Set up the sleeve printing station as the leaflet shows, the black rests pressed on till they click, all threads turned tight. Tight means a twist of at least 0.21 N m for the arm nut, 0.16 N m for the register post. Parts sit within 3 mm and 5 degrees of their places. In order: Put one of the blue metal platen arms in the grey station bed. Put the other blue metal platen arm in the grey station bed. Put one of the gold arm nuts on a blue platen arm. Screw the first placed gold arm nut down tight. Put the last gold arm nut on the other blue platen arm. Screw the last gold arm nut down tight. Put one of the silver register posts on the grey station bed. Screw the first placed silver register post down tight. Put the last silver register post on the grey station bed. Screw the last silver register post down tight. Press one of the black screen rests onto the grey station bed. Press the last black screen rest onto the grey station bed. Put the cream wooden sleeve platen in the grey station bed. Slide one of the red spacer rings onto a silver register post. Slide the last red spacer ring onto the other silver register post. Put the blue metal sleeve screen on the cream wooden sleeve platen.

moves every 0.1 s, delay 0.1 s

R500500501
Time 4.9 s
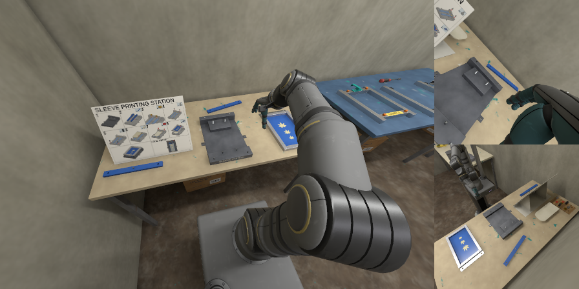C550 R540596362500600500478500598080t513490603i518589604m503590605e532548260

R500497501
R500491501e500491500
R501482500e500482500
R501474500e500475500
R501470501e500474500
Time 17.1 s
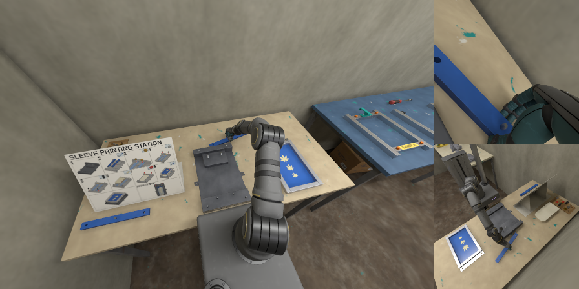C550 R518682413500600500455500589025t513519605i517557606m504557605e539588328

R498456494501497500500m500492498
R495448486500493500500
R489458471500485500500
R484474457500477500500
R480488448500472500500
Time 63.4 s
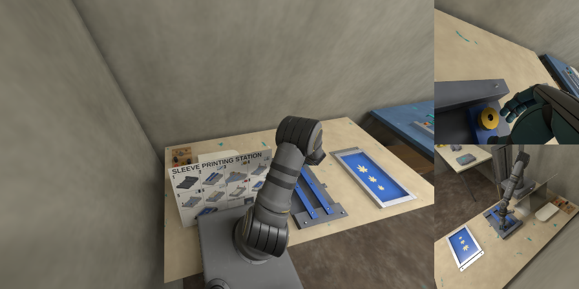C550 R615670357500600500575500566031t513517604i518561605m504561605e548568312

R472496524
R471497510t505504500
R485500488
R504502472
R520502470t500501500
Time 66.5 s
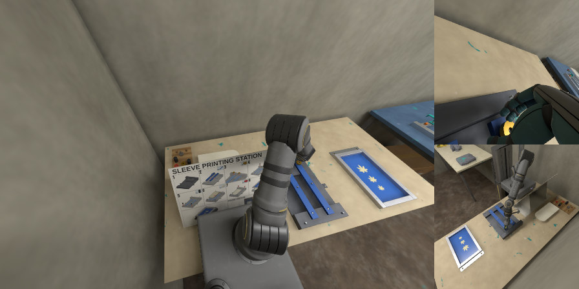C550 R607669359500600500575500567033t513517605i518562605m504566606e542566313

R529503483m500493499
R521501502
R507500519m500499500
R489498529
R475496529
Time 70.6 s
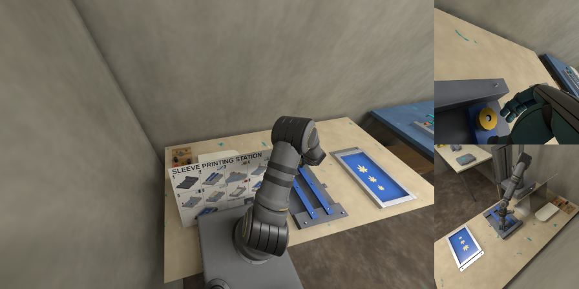C550 R615670356500600500575500566031t513517605i518562605m504562605e546569314

R470496517t503501500
R476498500t507506500
R495502479t502503500
R513503469
R525504473
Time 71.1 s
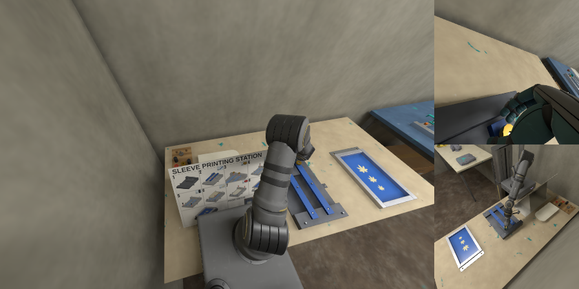C550 R607670360500600500575500566032t513517605i518562605m504562605e542567313

R528503483m499495499
R520501502
R507500519t500499500e506507504
R489498529e495503504
R475495529
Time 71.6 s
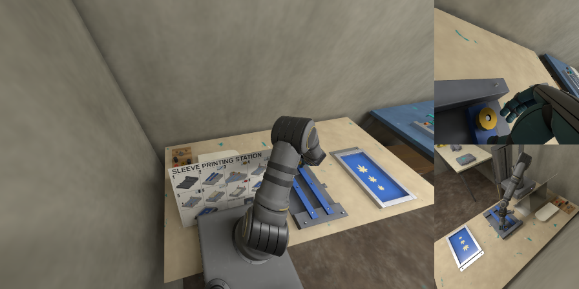C550 R615671356500600500575500566031t513517605i518562605m503561605e546569314

R470495517t503502500
R476498500t506507499
R495503479t502503499
R512504469t500501500
R525504473
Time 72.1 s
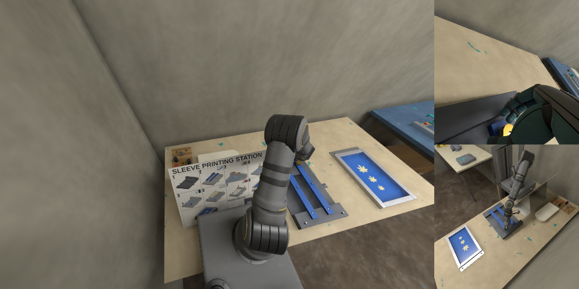C550 R607669360500600500575500566032t513518604i518562605m503562605e541567314

R528503483
R520501502
R507499519
R489497529
R476495529
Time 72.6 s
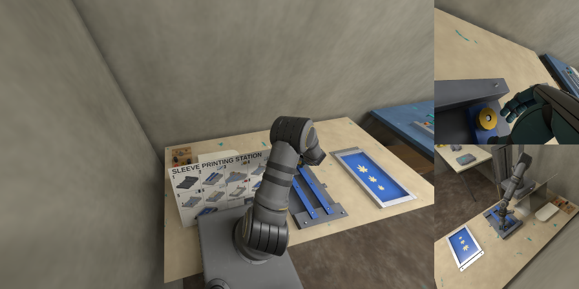C550 R615670357500600500575500566032t512517605i518562605m503561605e545569315

R470496517
R476498500t506506500
R494503479
R513504469t501501500
R525504473
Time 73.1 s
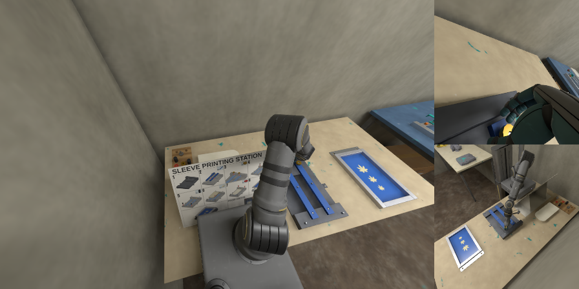C550 R607670360500600500575500566032t513517605i518562605m503562605e541567314

R528503483
R520501502e513508504
R507499519e506507505
R489497529
R476495529
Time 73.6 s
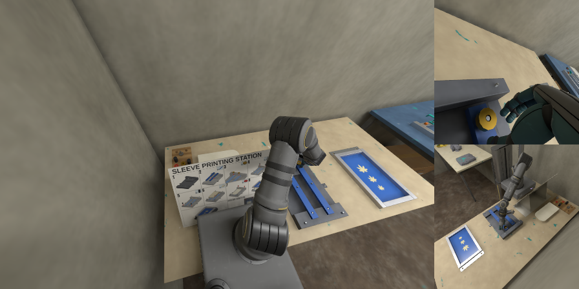C550 R615671356500600500575500566032t513517605i518562605m503561605e545570315

R470495517
R475498500t508506500
R494503479
R513504469t500501500
R525504473m500499500
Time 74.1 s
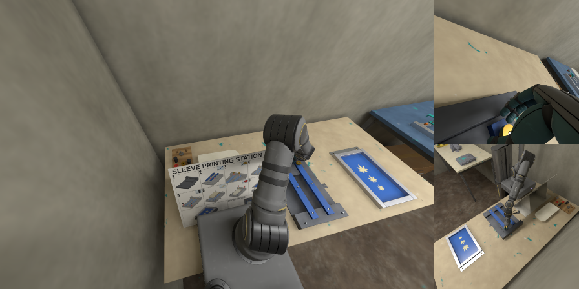C550 R607670359500600500575500567033t514517605i518562605m504565605e541568314

R528504482
R520502491
hold
hold
hold
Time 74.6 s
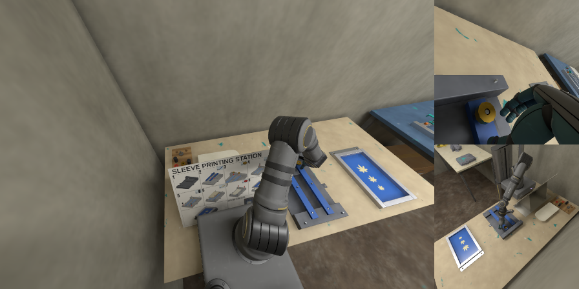C550 R616671353500600500575500566032t513517605i518562605m503562605e545569315

R500499511
R498499522
R487497530
R475495529
R470495517
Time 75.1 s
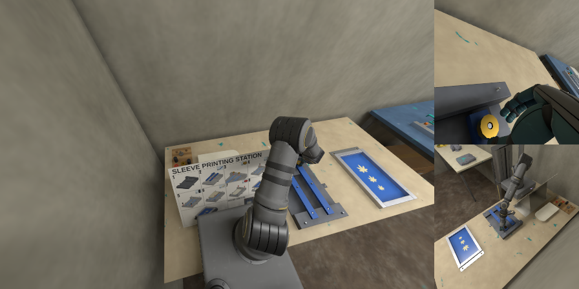C550 R615671358500600499575500566034t510515605i518562605m503562605e545570315

R475498500t507507500
R495502479t503503499
R513504469t501501500
R525504474
R527504483e514508504
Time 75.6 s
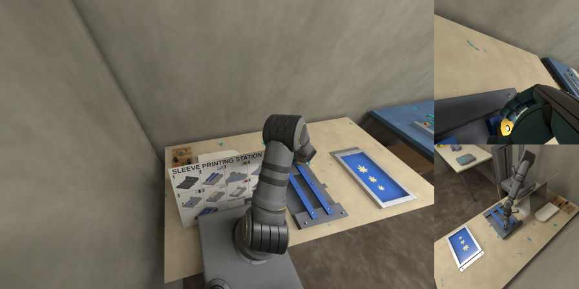C550 R610670356500600501575499567035t513518604i518565605m504565606e542568314

R512502501
R495501516
R489501516
hold
R497500503
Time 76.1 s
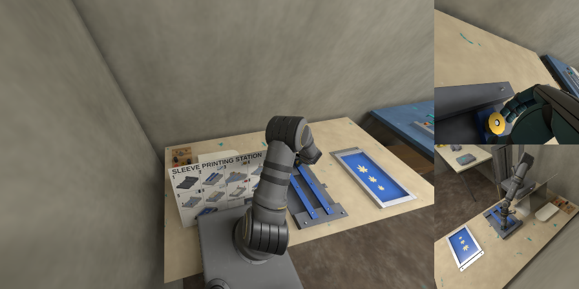C550 R612671357500600500575500566031t513517605i518562605m504562605e543570315

hold
hold
Rt499503500i500498500m500497500
Rt499506500i500495500m500495500
hold
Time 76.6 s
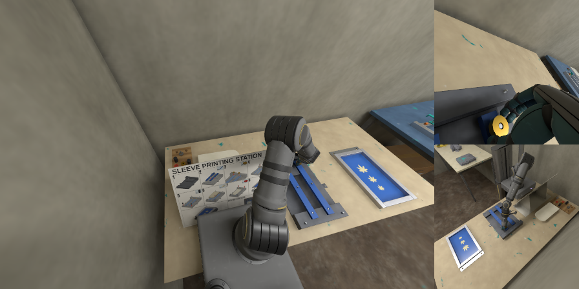C550 R611671358500600500575500566029t513519605i518561605m504560605e542570316

Rt500501500i500495500m500495500
Ri500495500m500495500
Ri501500500m500495500
Ri500501500m500495500
R500500500t501510498i500494499m500498499
Rt502525492i499484495m500494497
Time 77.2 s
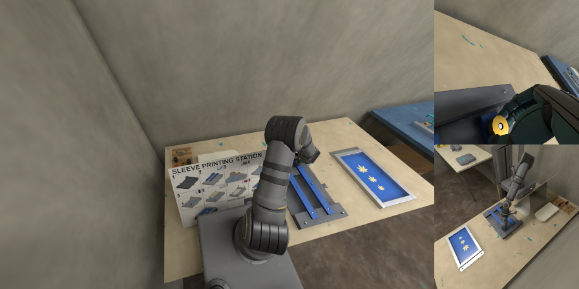C550 R611671358500600500575500566023t513520605i518557605m503553606e542570316

Rt503528490i499482494m500493496
Rt503529489i499482493m500491496
Rt505531487i499480492m501490496
Rt507534484i499477490m501489495
Rt508537481i498475488m501488494
Rt508533484i499477490m500489495
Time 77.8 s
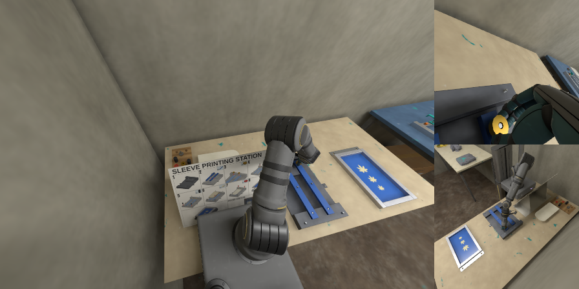C550 R611671358500600500575500566018t509523604i518555605m504552605e542570316

Rt510537481i501475488m500488494
Rt511538480i499474488m500487494
Re504497496
Ri496473487m501491496e508495493
R499499502500502500500
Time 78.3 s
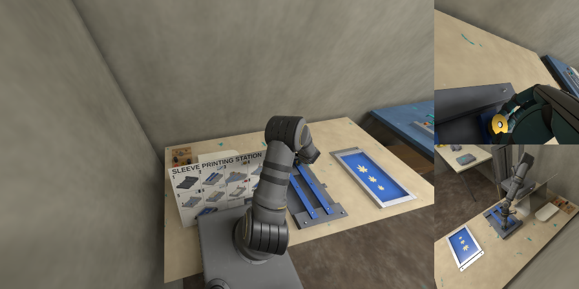C550 R612671358500600500575500566015t509524604i519554605m502549603e543570316

R499499501500508500500e507495492
R499500502500516500500
R499500502500520500500
R500499502500522500500t513537479i496473486m502493496
R500499501500522500500e513496491
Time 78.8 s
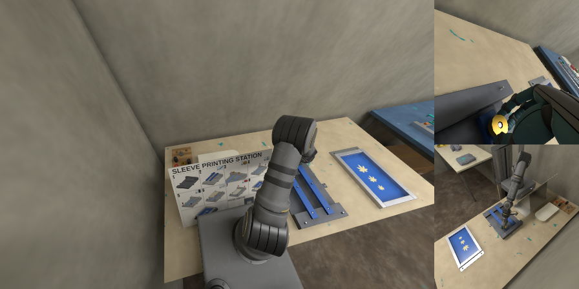C550 R612671358500600500584500554014t507525603i521554605m502549604e546567312

R500499501500522500500
R500499501500521500500
R497499504501520500500t517534480m500495498
R496499505500519500500
R497499506500519501500t518532481i498474486m500499500
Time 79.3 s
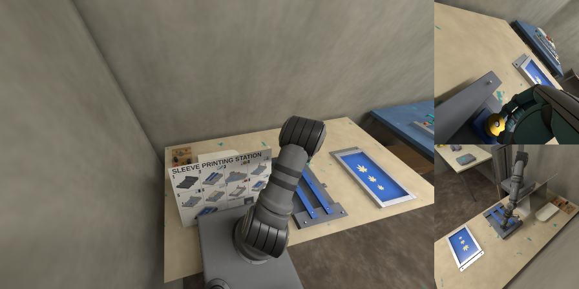C550 R612671357501600500597500523006t506530602i519552604m504544601e549567311

R497499506500519501500i498473486m500501501
R497499507501519500500t519530483m500498499
R494500510501518500500t507520488i499479490m500490496
R493500507500518500500t504513493
R493500506500518500500i499479489m501490496
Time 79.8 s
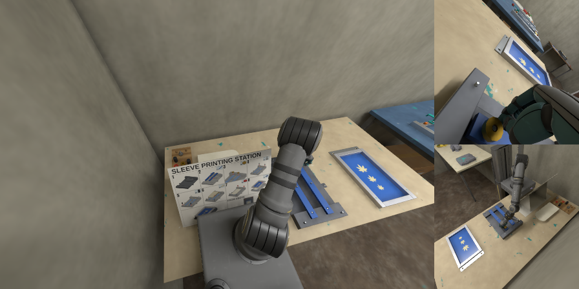C550 R613671357501600499600499493000t512549594i517546603m504546602e549570313

R493500505500517501500t505513492i498476487m501491496
R493501506501511501500m501491496
Rt504513491m500490496
R494501506i497475487m499490495
Rt503513491i497476487m498490495
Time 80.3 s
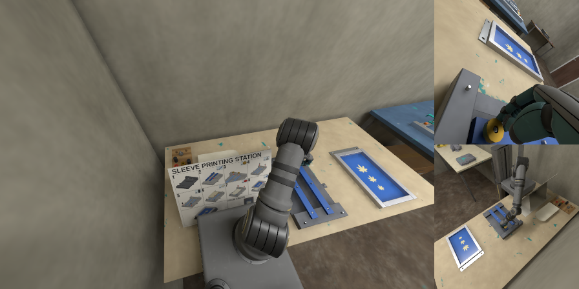C550 R612671357500600499596500471000t515550595i519547604m506544603e550572316

R499500502500500500500t501507495i497481492m497493497
Rt500501499i498486495m497495499
Rt499494502i499490498m498498501
Rt500488504i500496500m500501502
Rt499485505i497500501m500504502
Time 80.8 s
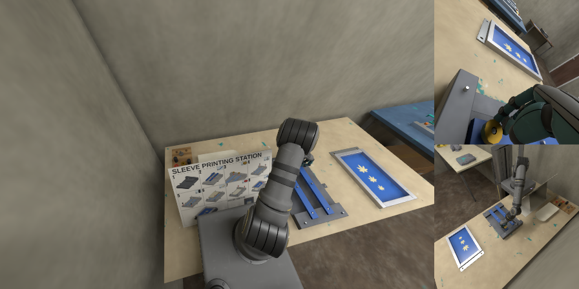C550 R613671356500600499595500470000t513547597i521545606m503541604e550572315

R500500501500500500500
R500500500m500503501
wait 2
Ri500499500
hold
Rt499487504i500503500m500505500
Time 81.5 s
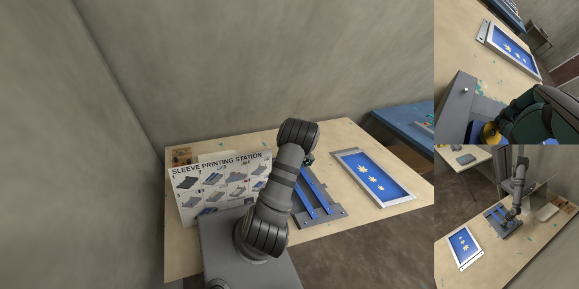C550 R614670356501600500595499470000t513541598i519547607m503544605e551572315

Rt499480505i501511501m500512501
Rt499476505i500516501m500515501
Rt499475505i501517501m500513500
Rt499473505i500513500
Rt500477504i500508499
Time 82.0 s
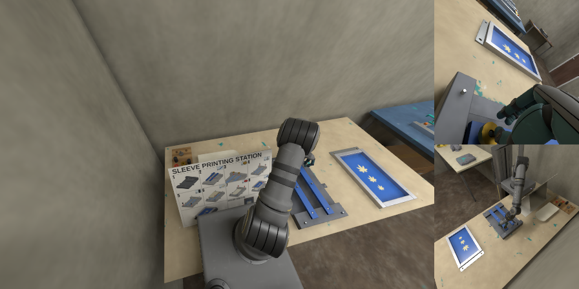C550 R614669356501600500595499470017t513528600i519558609m503559605e551572315

Rt500476504i499505498m500502500
Rt500476504
hold
Rt501484503i500500498
hold
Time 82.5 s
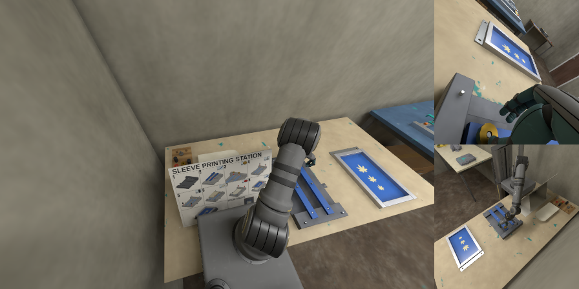C550 R614669356500600500595500470033t513517603i518564607m503562605e551571315

Ri500498499
hold
Rt501486501
hold
hold
Rt501486500
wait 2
R496509502499498499500t501485500
R495509503499492499500
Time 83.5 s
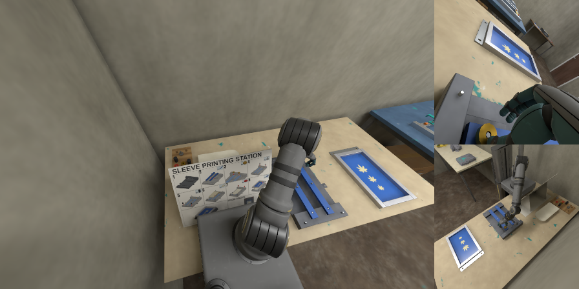C550 R614668356500600500595500470031t513518605i518561606m503562605e551571314

R493510505499483500500
R492510505499474500500t500485500
R493510505499467500500
R493510504499463499500
R497502503500462499500t500504500
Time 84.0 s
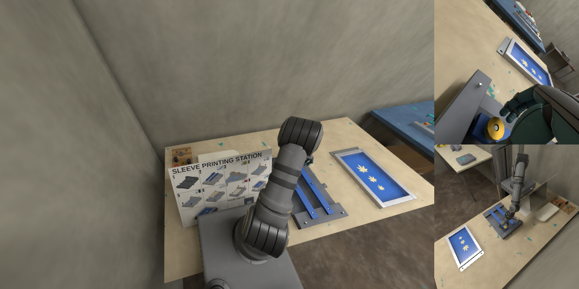C550 R612671357500600500600500503043t513506605i518561606m503562605e550569312

R498499503500462500500t500511500
R498501502500464500500t500512500
R498501502500466500500e482506514
R497500503500471500500e483509515
R499498502500481500500
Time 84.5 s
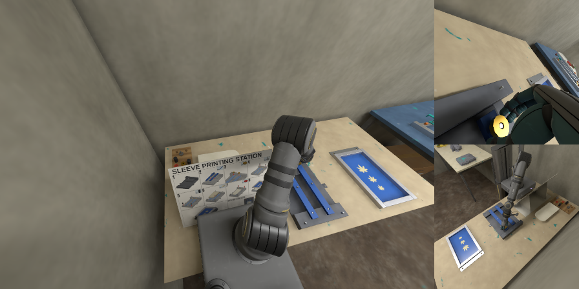C550 R611671358500600500580500560033t513516605i518561606m503562605e544568314

hold
R500499501
hold
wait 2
Rt500503500i500496500m500497500
Rt500505500i500494500m500495500
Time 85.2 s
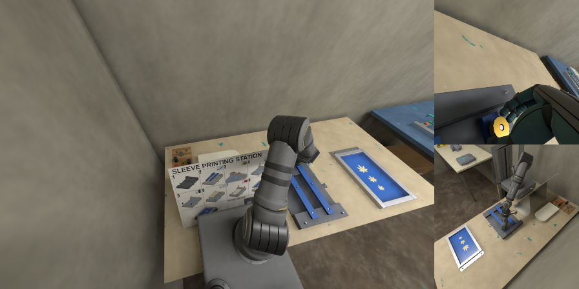C550 R611671358500600500575500566032t513516605i518561606m503562605e544569314

Rm500495500
Rt499505500i500494500m500495500
Rt499500500i500494500m500495500
Ri500498500m500495500
Rm500495500
Rt501519495i499489496m500496498
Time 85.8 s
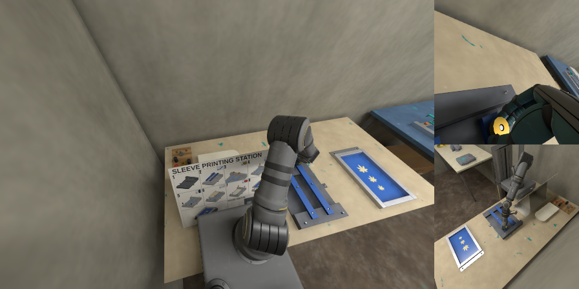C550 R611671358500600500575500566023t513519605i518554606m503554606e544569314

Rt503533488i499479492m501492496
Rt503533486i499479491m501491495
Rt503531487
Rt503532486i495480491m500488495
Rt504535483i492481491m500486494
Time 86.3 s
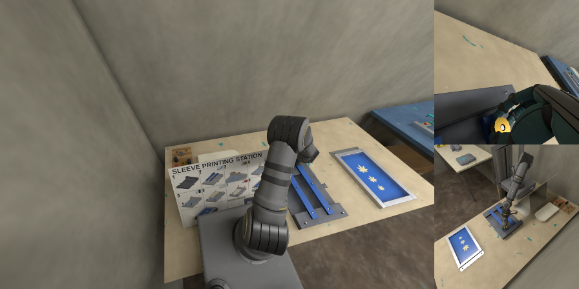C550 R611671359500600500575500566014t514524604i523547604m503555605e544569315

R503499499500500500500t504537480i494481490m501483492
Ri498479489m502482491
hold
R504499496500502500500m501481491
R505500495500508500500
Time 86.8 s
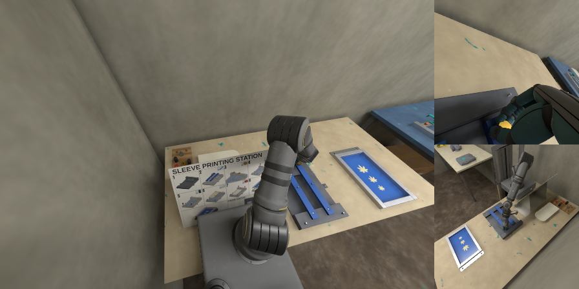C551 R610671360500600501575500567000t520541598i518543603m505552604e544569314

R504500492499514500500t498521487i498481489m499485494
R503500492499518500500
R503500492499518499500i498480489
R503499491499517500500t498521486i498479489m500484493
R502500491499516500500t498522486m500483492
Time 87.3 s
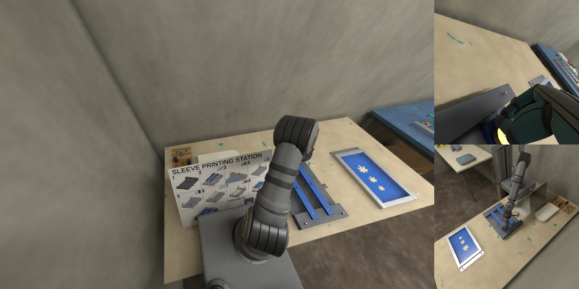C551 R611671360500600501586499551000t521542599i518543603m504552605e546567311

R502500491499513500500i498478487
R501500491499510500500t497523485i498477487m503482492
R500500492499507500500t497523484i498476486
R499500492499506500500m503483492
R499501492499506500500i498475485
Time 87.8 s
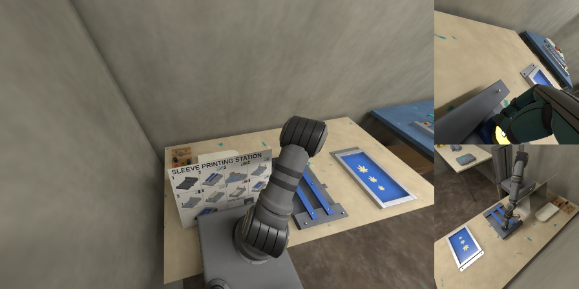C551 R611671360500600501593500536000t522543599i518544605m509550605e549567309

R499501492499507500500
R499501491499509500500i498475485m499482491
R498500491499508500500t496523484
Ri498475485
hold
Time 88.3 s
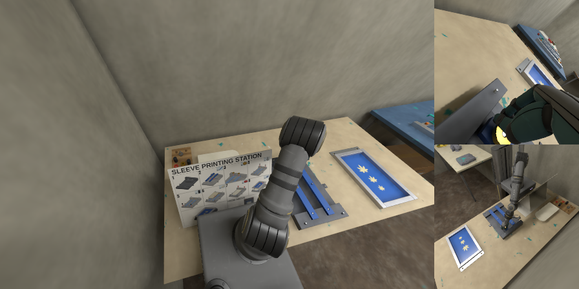C551 R611671359500600501596499528000t523543599i518544605m502551606e549567309

Rt496522484i497476486
R499498498500500500500t495516489i498480490m502485493
Rt494509494i498485494m502487495
Rt493502497i498491497m502490496
Rt492496500i498497500m502493498
Rt492490502i497500501m501495499
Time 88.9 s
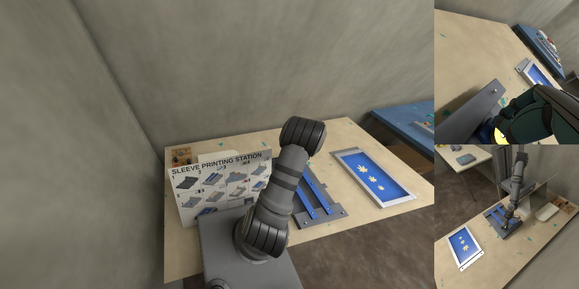C550 R612671360501600501596499528000t522540599i518545606m503550606e549567310

R499499499500500500500t494502499i499491497m501491496
Rt496516492i499480490m501486493
Rt499527483i499474483m501482490
hold
Rt498525484
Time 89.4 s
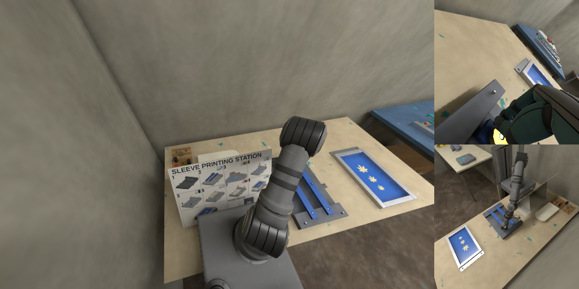C550 R612670360501600501596499528000t521541599i518544606m503548606e550567310

hold
Rt499523484i497474485
Rt498517487i498479488m503489493
Rt495499498i499495497m502499497
Rt493478503i499513501m501510499
Rt493472504i500519502m501514500
Rt494471505i500517502m501515501
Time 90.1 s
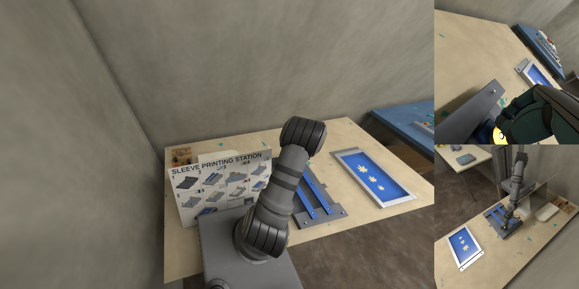C550 R612670360501600501596499528001t518538598i517551606m502552604e550567310

Rt495475504m501509501
Rt496480503i500502499m501503500
Rt496483504m500499500
Rt499499502i500499499
Rt501507500
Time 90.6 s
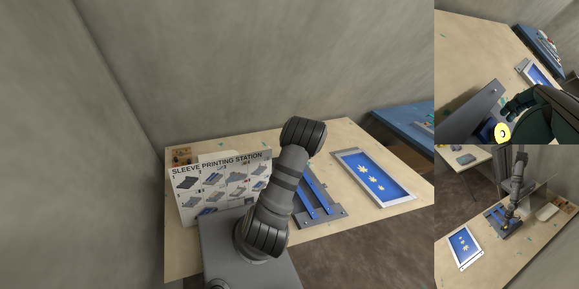C550 R612670360500600501596499528042t512509603i517563606m504563605e550567310

Rt502509500i500499500
hold
hold
Rt500502500i500499499
hold
